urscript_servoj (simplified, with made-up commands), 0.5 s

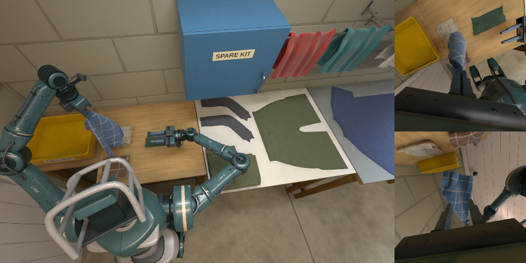R joints 88 61 -97 112 2 39 -101, 418 -61 218, 0 100 -4, -100 0 -1, 36. L joints 147 22 -113 63 137 -116 6, 426 169 453, -1 0 -100, -57 -82 0, 2. Torso joints 322. Base. Camera -39 -241 1080, 48 -6 -87, -9 -100 2
right: servoj([1.5304, 1.0660, -1.6915, 1.9611, 0.0365, 0.6752, -1.7589])
right: rq_move(171)
left: servoj([2.5694, 0.3852, -1.9706, 1.0969, 2.3865, -2.0231, 0.1005])
left: rq_move(249)
set_torso([0.322])
set_base([0.000, 0.000, 0.0000])

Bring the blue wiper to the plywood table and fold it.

right: servoj([1.5304, 1.0664, -1.6916, 1.9614, 0.0367, 0.6744, -1.7584])
left: servoj([2.5698, 0.3852, -1.9702, 1.0975, 2.3855, -2.0228, 0.0986])
left: rq_move(255)
set_base([0.004, 0.003, 0.0004])
